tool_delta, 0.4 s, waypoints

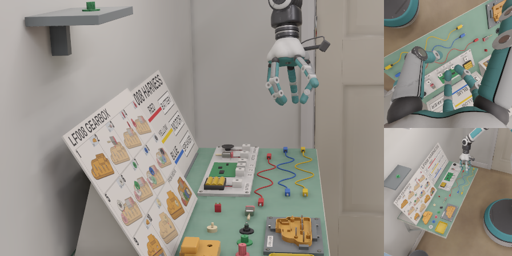R 232 322 1554, 0 93 -36, -100 -2 -5, 35, tips 0 -31 147, 112 -36 129, 13 18 147, -13 18 147, -112 -36 129. Camera 521, -1 24 97, 100 4 0

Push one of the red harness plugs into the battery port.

R525517533499509549490t500508500i500500501m499497500r501497500l500500501
